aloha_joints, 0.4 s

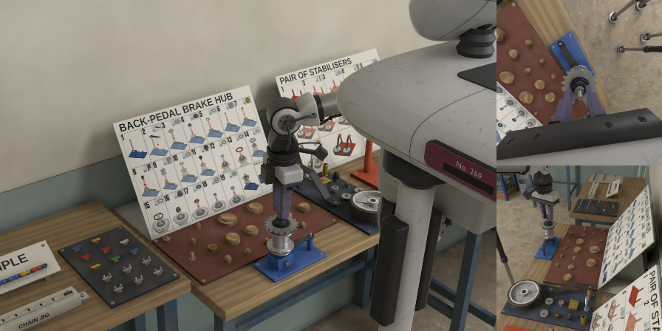R joints 64 109 -92 130 -76 77 165, 607 9 149, -1 0 -100, -98 20 1, 25. Torso joints 659. Camera -443 791 948, 74 -49 -47, -55 -84 1
[1.118, 1.901, -1.602, 2.262, -1.326, 1.342, 2.882, 0.23, 0.659]

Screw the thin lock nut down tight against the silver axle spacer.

[1.136, 1.932, -1.534, 2.252, -1.259, 1.376, 2.862, 0.36, 0.659]
